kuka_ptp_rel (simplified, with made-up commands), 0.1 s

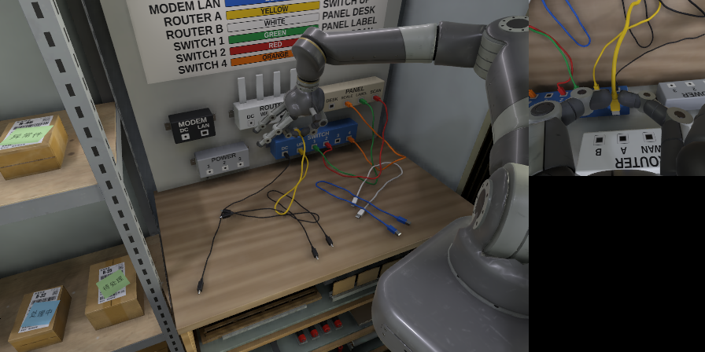R joints 61 74 85 97 -111 89 -58, 682 -131 217, 23 -5 -97, 37 93 4, 7, tips 0 -19 157, 30 126 156, 0 11 161, -30 126 155. Torso joints 881. Base. Camera 2 438 711, 68 -44 -59, -56 -82 -4

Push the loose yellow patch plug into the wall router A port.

PTP_REL {A1 -1.18, A2 0.16, A3 -0.24, A4 -2.88, A5 0.99, A6 -0.21, A7 -4.74}
GRIP(0.0)
